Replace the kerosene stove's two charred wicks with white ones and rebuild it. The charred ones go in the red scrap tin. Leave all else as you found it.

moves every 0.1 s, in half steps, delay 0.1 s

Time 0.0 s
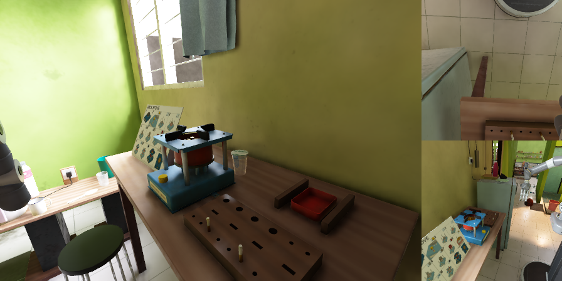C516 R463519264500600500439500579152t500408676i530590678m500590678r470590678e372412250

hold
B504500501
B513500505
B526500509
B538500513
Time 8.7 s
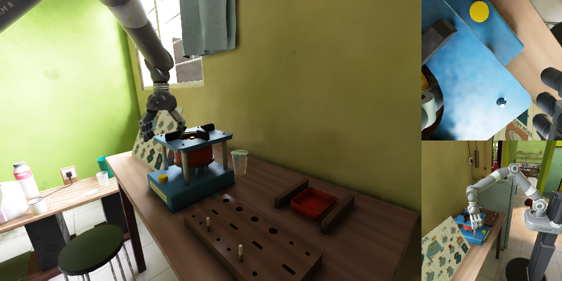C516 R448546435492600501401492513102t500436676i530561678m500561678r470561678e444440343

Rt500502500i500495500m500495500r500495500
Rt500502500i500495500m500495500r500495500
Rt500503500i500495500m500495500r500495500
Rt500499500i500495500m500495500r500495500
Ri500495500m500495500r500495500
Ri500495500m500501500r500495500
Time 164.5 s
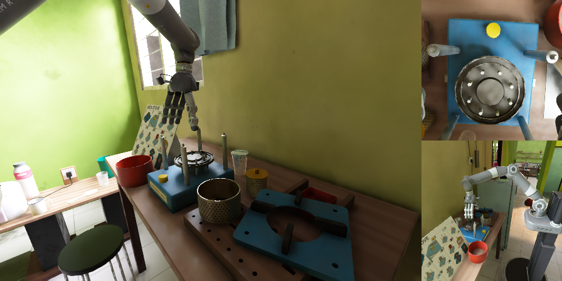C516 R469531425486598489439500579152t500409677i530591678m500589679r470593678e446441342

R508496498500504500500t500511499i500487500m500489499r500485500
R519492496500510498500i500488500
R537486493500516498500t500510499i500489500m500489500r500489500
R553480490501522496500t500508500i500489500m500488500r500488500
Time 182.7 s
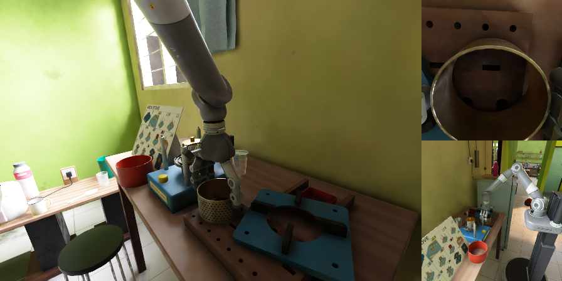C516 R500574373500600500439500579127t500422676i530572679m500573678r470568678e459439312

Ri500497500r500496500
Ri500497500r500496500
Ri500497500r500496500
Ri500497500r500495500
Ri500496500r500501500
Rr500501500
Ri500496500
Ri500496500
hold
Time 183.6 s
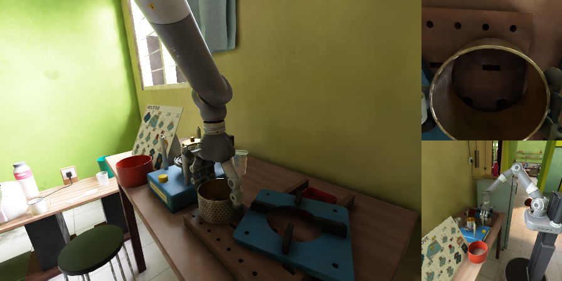C516 R500574373500600500439500579128t500422676i530564679m500573678r470565678e459439312

Ri500496500
Rt500507500i500499500m500498500r500499500
Rt500513501i500497500m500495501r500496500
Rt500519501i500494500m500493501r500493500
Ri500491500m500492501r500491500
Rt500517501i500489500m500491501r500489500
Rt500516501m500490501
Rm500491501
Rr500490501
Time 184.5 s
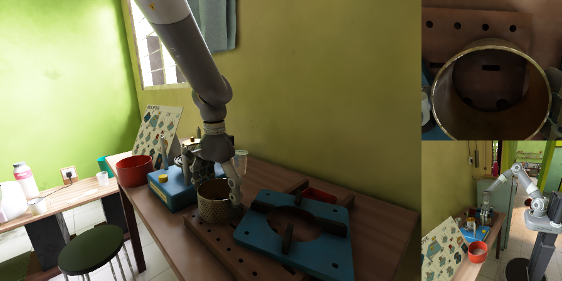C516 R500574373500600500439500579122t500426676i530563678m500571678r470564678e459439312

R500498500
R500490500
R500478500
R500460502
R501440506
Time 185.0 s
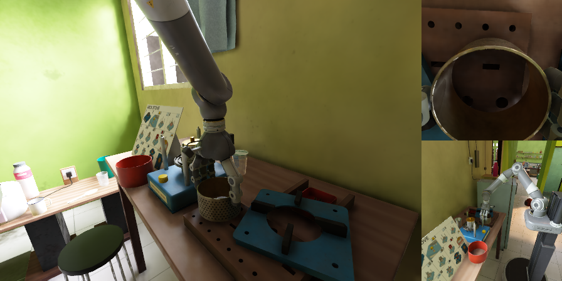C516 R500572373500600500439500580122t500426676i530563678m500571678r470564678e458438311

R501424512
R501414520
R500408527
R500406529e473478498
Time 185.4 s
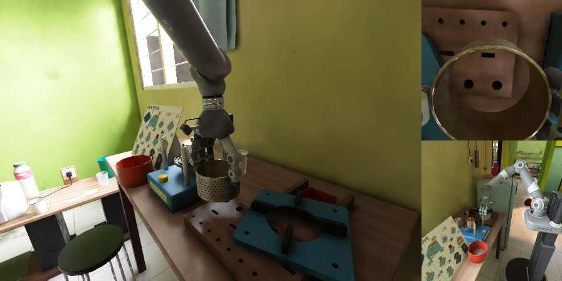C516 R500556376500600500439500579122t500426676i530563678m500571678r470564678e452432310

R499404531e475482500
R497406533
R486418546
R475428561
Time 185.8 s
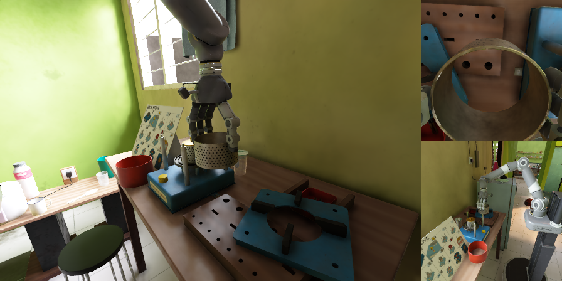C516 R500535383500600500439500579122t500426676i530563678m500571678r470564678e445427310

R468444573
R461458579
R456476584
R454488586
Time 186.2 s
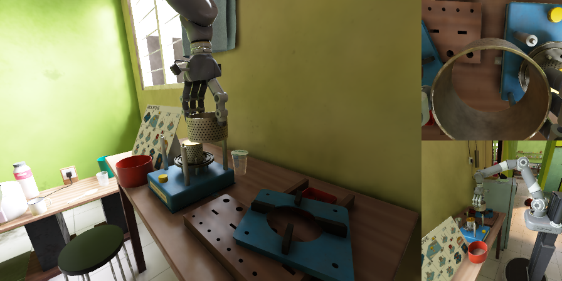C516 R493522398500600500439500579122t500426676i530563678m500571678r470564678e443427317

R455502588
R457512588
R460522585
R463528580
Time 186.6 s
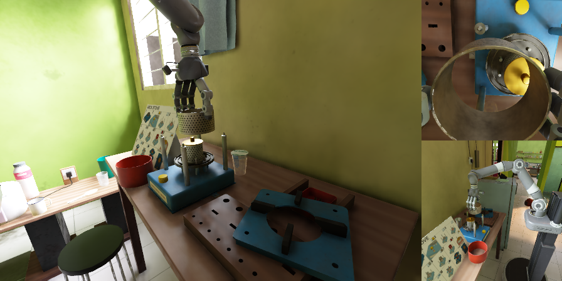C516 R483522418500600500439500580122t500426676i530563678m500571678r470564678e443432330

R474538557e514534542
R485546532
R496538511
R498524500
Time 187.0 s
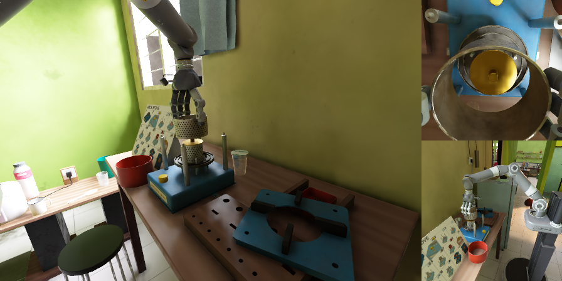C516 R477531431500600499439501580122t500426676i530563678m500571678r470564678e446439340

R498510498
hold
hold
hold
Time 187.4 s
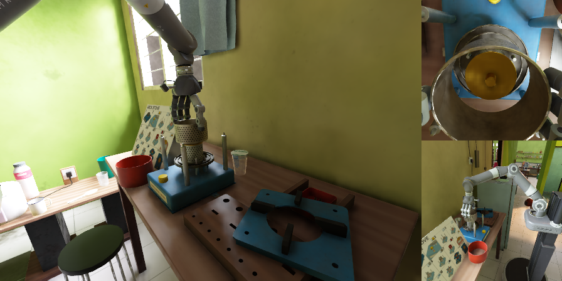C516 R477534431500600500439500579122t500426676i530563678m500571678r470564678e446440340

R502510500
R502524500
R502544500
R500560500
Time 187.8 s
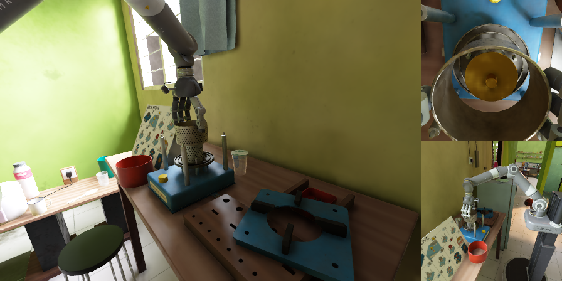C516 R477537431500600500439500579122t500426676i530563678m500571678r470564678e447441341

R500566498
R500560498
R500544498
R500528500
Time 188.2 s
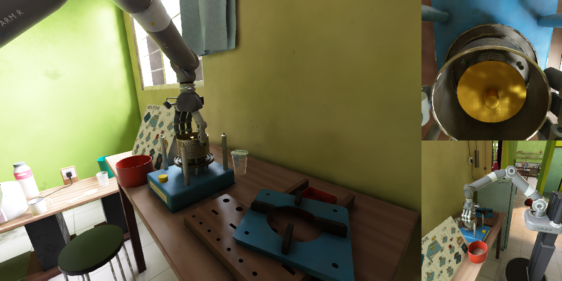C516 R477549431500600500439500580122t500426676i530563678m500571678r470564678e450445343

R500518500
R498512500
R500506500
hold
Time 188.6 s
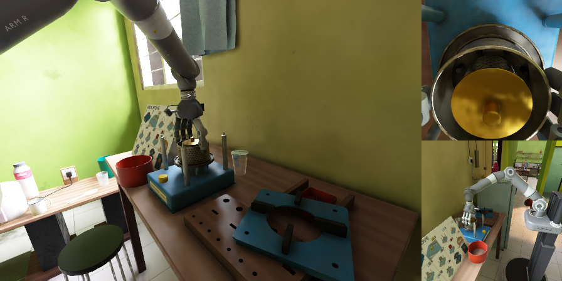C516 R477555431500600500439500579122t500426676i530563678m500571678r470564678e451447344

hold
R500502500500498500500
hold
hold
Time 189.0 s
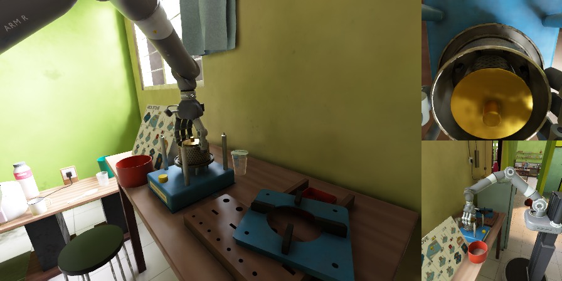C516 R477555431500600501439499579122t500426676i530563678m500571678r470564678e451447343

Rt500516502i500491501m500493501r500491500
Rt500508502i500500501m500501500r500501500
Rt500487498i500516498m500516497r500520498
Rt500468490i500540490m500529493r500535492
Rt500459483i500541488m500537487r500541487
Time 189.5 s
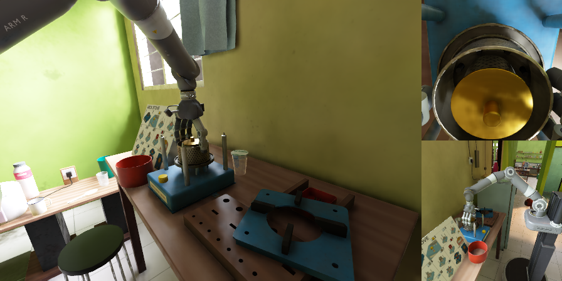C516 R477555431500600501439499579134t500422676i530571678m500579677r470574678e451447344

Rt500467484i500535487m500530487r500533487
Rt500480488i500522489m500521488r500523488
Rt500489492i500513492r500513492
hold
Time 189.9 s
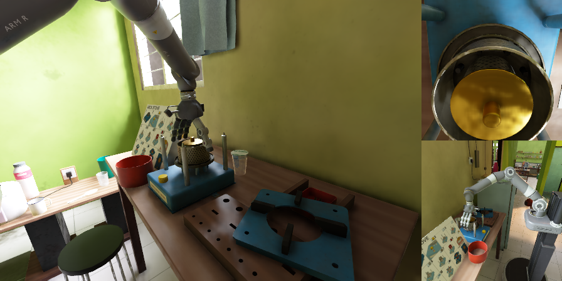C516 R477556431500600500439500579152t500386661i530614663m500615663r470614663e451447344

Rm500502498
R500498500
R500490500
R500480500
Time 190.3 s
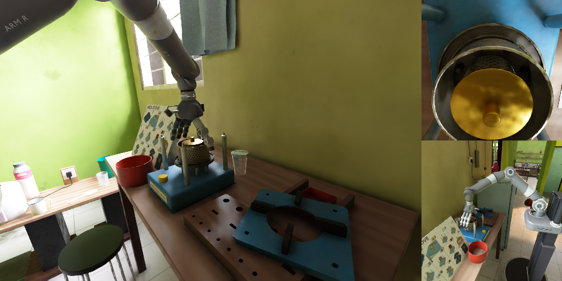C516 R477555431500600500439500579152t500380656i530618660m500618660r470616661e451447344

R500460500
R498440498
R490422500500504500500
R477418499500506500500t500504504i500496502m500496502r500496502e478470485
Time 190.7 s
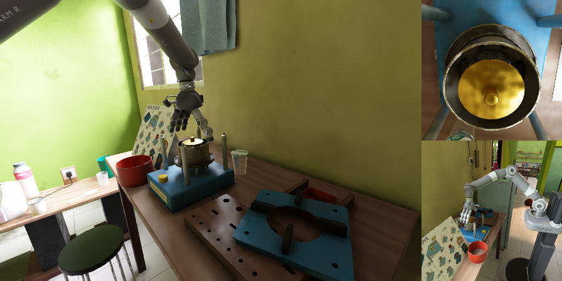C516 R477545431500600501439499579152t500380656i530618660m500618660r470616661e449443342

R445446500498516500500t500513511i500487509m500487509r500487509e473468488
R416480499498526500500t500513511i500487509m500487509
R398500503498532500500t500514511i500489508m500489508r500489508
R396506503498532500500t500512508i500493505m500492505r500494504
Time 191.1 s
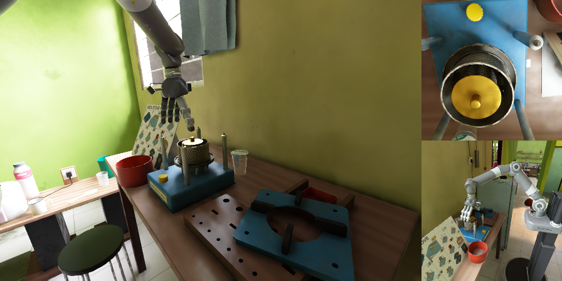C516 R463535431500600500451500587152t500390665i530607668m500607668r470606669e442436339

R400516511500530500500t500506504i500494504m500493504r500494504
R406526518500528500500t500501501i500498501m500498501r500499501
R407538525500522502500t500503501i500497501m500498501r500498501
R410546529500516502500t500502501i500497502m500499501r500497502
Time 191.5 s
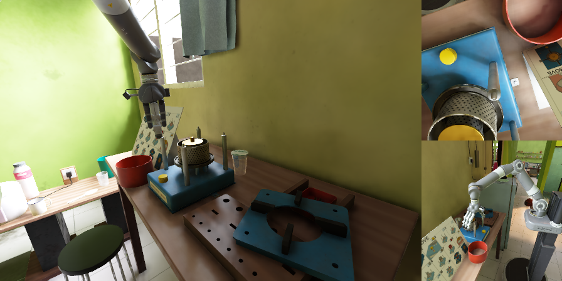C516 R441540434501600500473500596152t500397670i530601672m500601672r470601672e434432343

R415550530t500503502i500498501r500497501
R416552529500502500500t500507504i500496502m500497502r500496502
R416552528t500512506i500494503m500494503r500494503
R418552527t500499500i500501500m500499501r500501500
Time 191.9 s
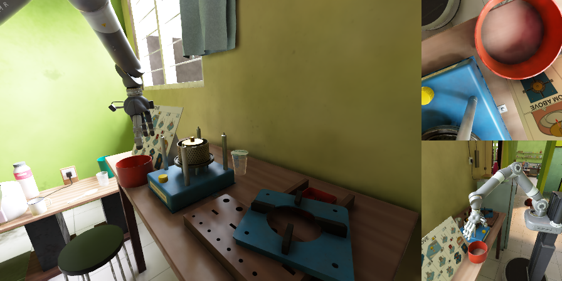C516 R421551441500600499478501598152t500402672i530597674m500599673r470597674e429436352

R430546524t500502501i500499501m500497501r500499501e487530540
R443538521t500494497i500502499m500501499r500503499
R460526513
R475516508
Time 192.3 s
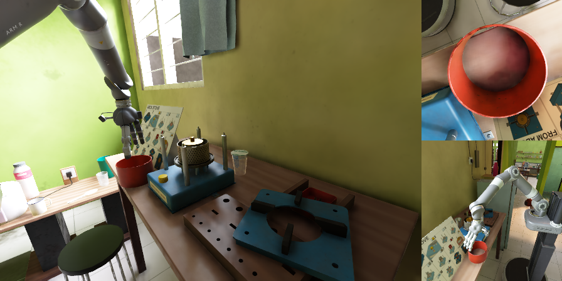C516 R408560446500600499478501598152t500404674i530597675m500596674r470596675e425442362

R488506503m500501500
hold
hold
R502508502
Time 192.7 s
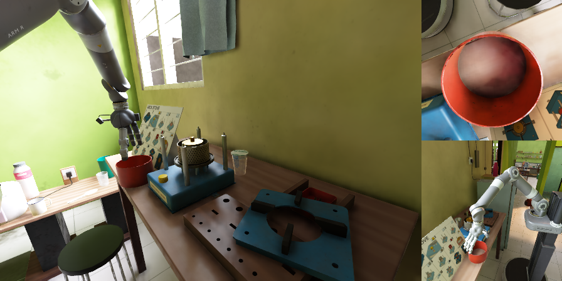C516 R404562447500600500478500598152t500400671i530597674m500598674r470598674e423443363

R505518503
R509532504
R511544504
R507552503
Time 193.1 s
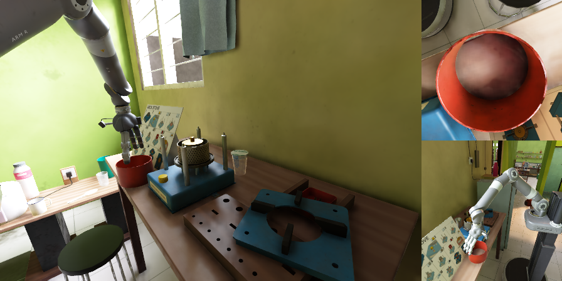C516 R406567447500600500478501598152t500400671i530597674m500598674r470598674e424446365

R504550501
R502538500
R500522500
R500510498
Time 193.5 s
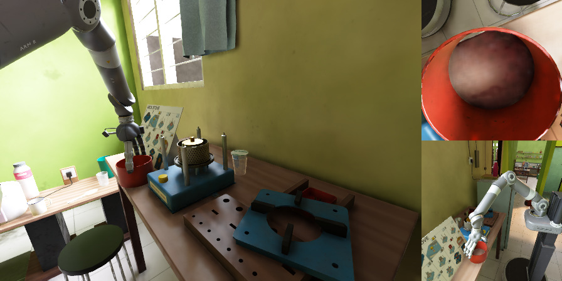C516 R407577448500600500478501598152t500400671i530597674m500598674r470598674e425451369

hold
R500500500
Rt500504502i500497502m500497502r500495503
Rt500505503i500496503m500496503r500494504
Rm500496503r500494504
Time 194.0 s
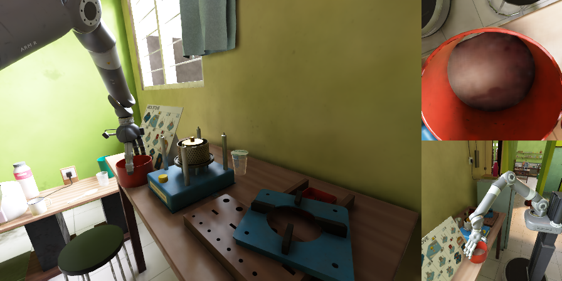C516 R407578448500600500478500598152t500400672i530597674m500597674r470597675e425452369

Rt500503502i500495503m500494503r500492502
Rt500503502i500493502m500493502r500493501
Rt500503502i500493501m500493501
Rt500504501m500495500r500497499
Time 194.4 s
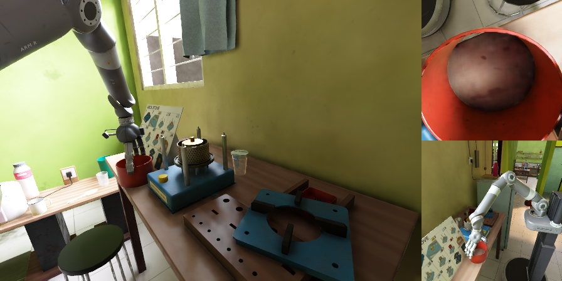C516 R407578448500600500478500598152t500405674i530589678m500589678r470586679e425452369

Rt500505501i500495500m500495500r500496499
Rt500499500i500495500m500501500
Rt500498500i500495500r500495500
Ri500496500r500495500
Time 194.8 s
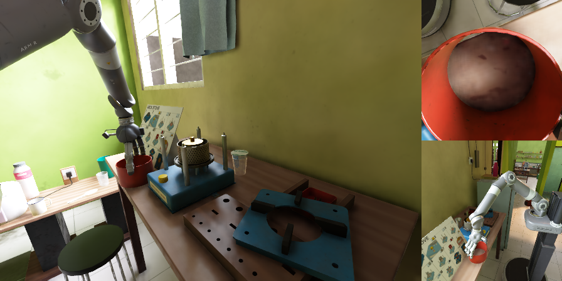C516 R407578448500600500478500598152t500406675i530582678m500587678r470582678e425452369

Ri500496500r500495500
Ri500495500r500499500
Rt500504501i500501500m500499500r500499500
Rt500510504i500499501m500496501r500497501
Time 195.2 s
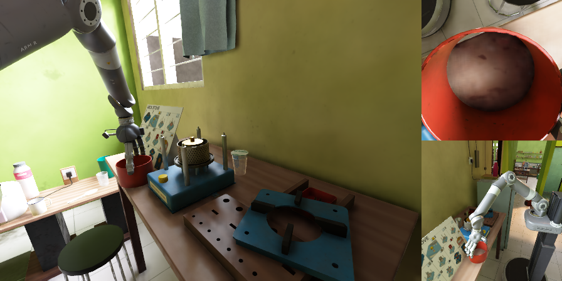C516 R407578448500600500478500598152t500404675i530579678m500588678r470579678e425452369

Rt500515506i500496502m500493503r500493502
Rt500516506i500490502m500492503r500490502
Rr500489502
Rt500514505
Rm500492502
hold
R500498500
R500490500
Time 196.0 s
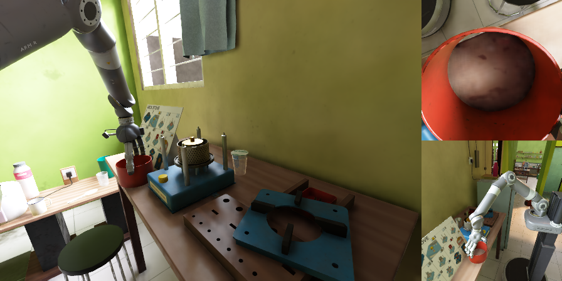C516 R407578448500600500478500598152t500408676i530579678m500586678r470578678e425452369

R500478500
R502458500
R503440497
R507422496500498500500
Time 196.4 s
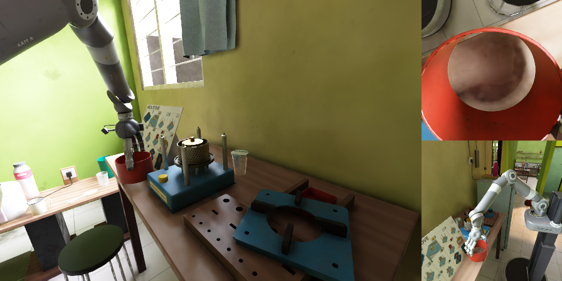C516 R407573448500600500478500598152t500408676i530579678m500586678r470578678e425449368

R513410495500496500500
R518402496500494500500e504462462
R518400496
R518402496498496500500
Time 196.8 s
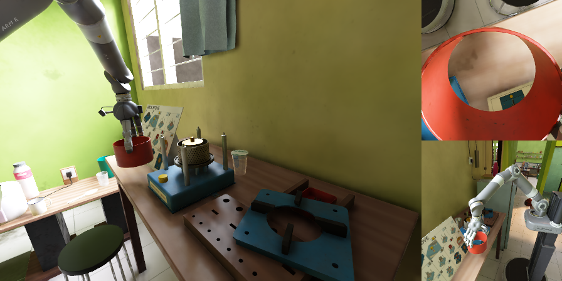C516 R410551447500600500475500597152t500408676i530579678m500586678r470578678e424440360

R517402494498494500500
R521402495500494500500
R530404495500492500500t500513505
R546412496498486500500
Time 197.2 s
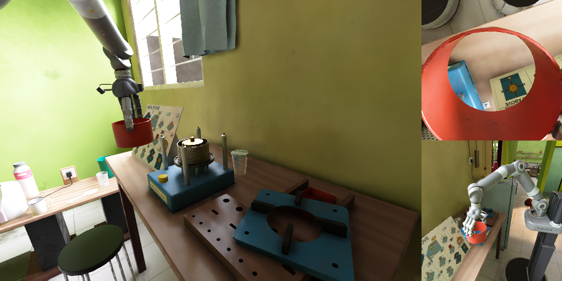C516 R414530446500600501470499596152t500408676i530579678m500586678r470578678e423433352

R562424494498476500500
R579442494500470500500
R586456492500468500500
R594470489498470500500
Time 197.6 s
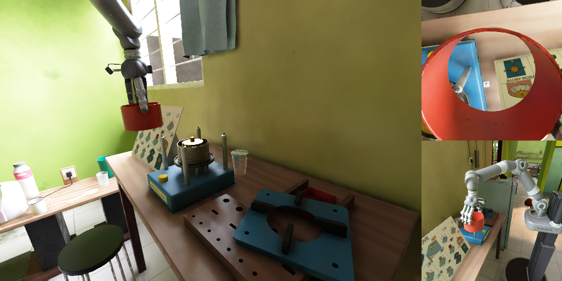C516 R429514444500600501452499588152t500408676i530579678m500586678r470578678e425430347

R597486484498474498500
R598504480500484498500e538512485
R595514474
R594524470
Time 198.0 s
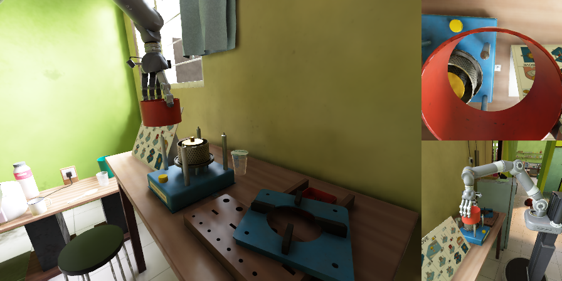C516 R450513440500600500439500579152t500408676i530579678m500586678r470578678e432432344

R589530469
R587532470
R584532471
R561540478
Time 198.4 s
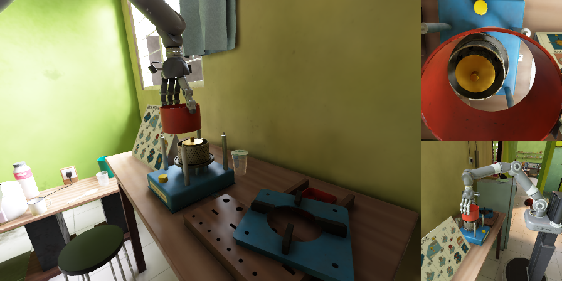C516 R470519434500600500439500579152t500408676i530579678m500586678r470578678e439435341

R534546488
R513538495
R502524498t500512504r500489502
R500510498
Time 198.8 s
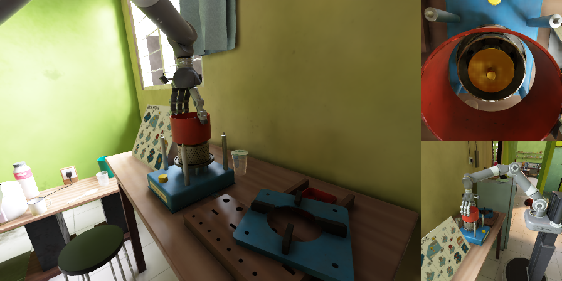C516 R477528431500600500439500579152t500408676i530579678m500586678r470578678e444438340

hold
hold
hold
R498508502
R498522502
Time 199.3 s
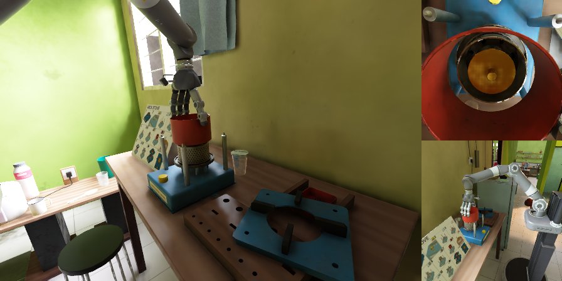C516 R477529431500600500439500579152t500408676i530578678m500585679r470578678e444438340

R500544502
R500560500e521522503
R500564500e524524505
R500558500e516520507
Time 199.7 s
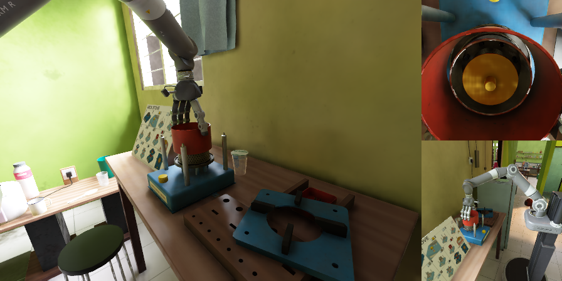C516 R477540432500600500439500579152t500408676i530579678m500585679r470578678e447441342

R498544498e510514506
R498528498e507508503
R500516500e504504501
R502512500e502504502
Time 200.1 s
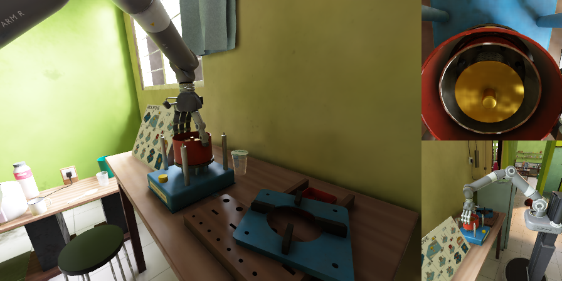C516 R477549432500600500439500579152t500408676i530578678m500585679r470578678e450445343

R500508500e500502500
hold
R500500498
hold
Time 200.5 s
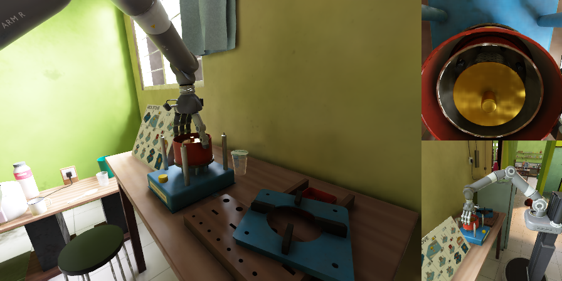C516 R477550432500600500439500579152t500408676i530578678m500585679r470578678e450445343

Rt500509504i500494502m500496502r500492502
Rt500503502i500498501m500499501r500497501
Rt500499500i500501500m500501500r500501500
Rt500499500i500502500m500502500r500502500
Rt500498499i500503500m500503500r500503500
Rt500497498i500504500m500504499r500504500
Rt500490493i500516495m500510495r500516496
Rt500491494i500515496m500508496r500516496
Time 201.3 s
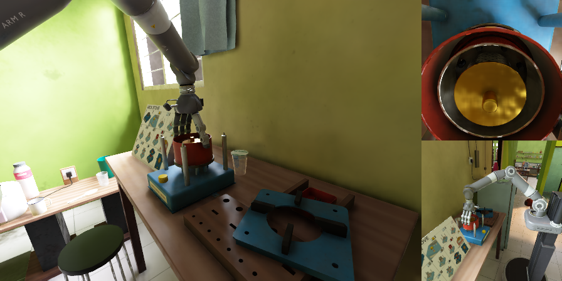C516 R477550431500600500439500579152t500403674i530583678m500590678r470583678e450445343

Rt500496497i500512496
Rt500502501
hold
hold
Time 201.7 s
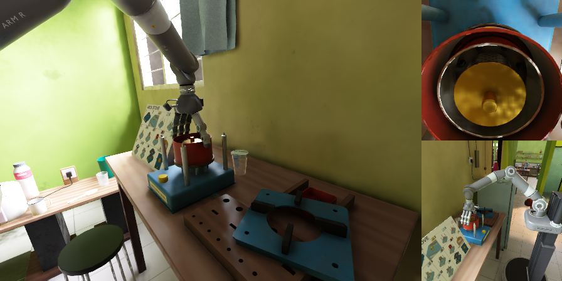C516 R477550432500600500439500579152t500398670i530597674m500597675r470597674e450446343

hold
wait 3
R500490500
R500476500
R500454500
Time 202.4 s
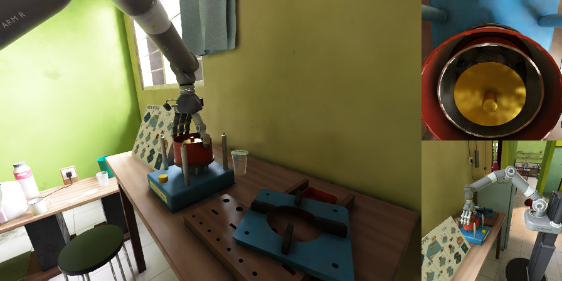C516 R477550432500600500439500579152t500400671i530597674m500597675r470597674e450445343

R503436497
R518428481502508502500
R539430462505518503500t500503502i500497502m500495502r500497502
R559444443505524503500t500511504i500489504m500487503r500489504
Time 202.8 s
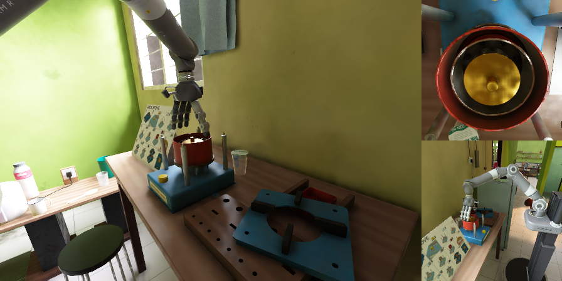C516 R478537430500600501441499581152t500400671i530597674m500597675r470597674e447440340

R569464433505526503500t500511504i500489504m500488503r500489504
R572486430505524503500i500490503m500491502r500490503
R576502427504522501500t500501502i500488501m500488501r500488501
R575512425504522501500t500498501i500487500m500487501r500488500
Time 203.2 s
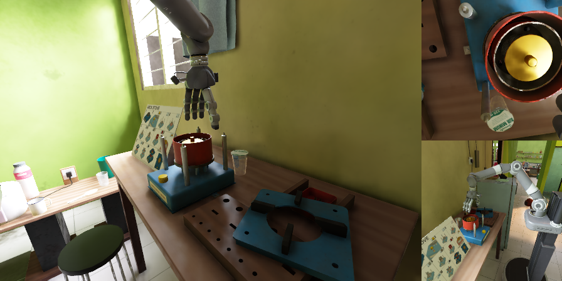C516 R492528416499600505457495590152t500410675i530587678m500585678r470587678e448435328

R574520428504520501500t500502500i500489499m500488500r500489499e525504455
R573532434502518502500t500512500i500489500m500489500r500489500
R572544438502514502500i500495500m500496500r500495500
R570556447502508502500t500511499i500494500m500495500r500495500
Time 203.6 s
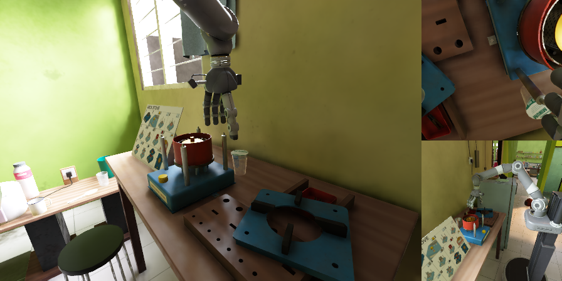C516 R509533401499600509472491595135t500412676i530572678m500571678r470572678e453435319

R565566452t500510499i500496500r500496500
R560576457t500511500
R559578464t500501500r500498500
R557578464500502498500t500504501i500496500m500496500r500496500
